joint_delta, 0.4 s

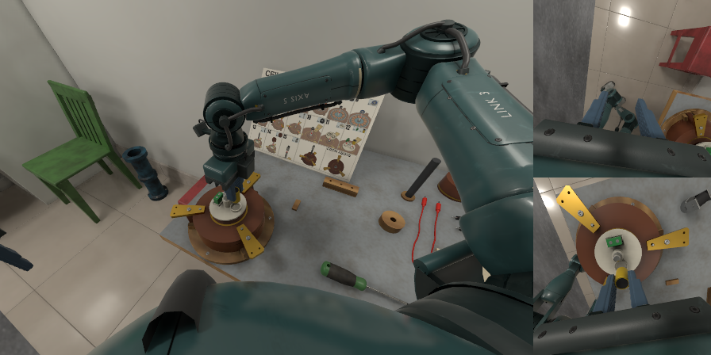R joints 103 25 -104 106 -83 76 34, 417 -51 153, 4 3 -100, 71 -71 0, 20. L joints 112 82 -106 129 -84 92 -88, 331 330 182, 0 0 -100, 71 -70 0, 46. Torso joints 402. Base. Head -18 46. Camera 106 -25 511, 66 -22 -72, -32 -95 0

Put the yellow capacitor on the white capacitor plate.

R487495493499484487506480 L500501500500500500500500
